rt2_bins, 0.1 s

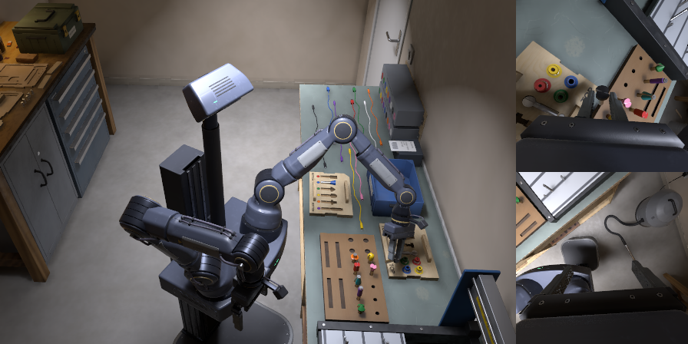R 312 -318 358, 0 0 -100, 0 -100 0, 110. L 542 264 99, 17 -47 -87, -50 -80 34, 27. Base. Camera 686 -892 1426, -39 64 -66, 85 52 0

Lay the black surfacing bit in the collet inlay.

0 128 128 128 128 128 128 0 126 151 130 138 145 153 204 128 128 128
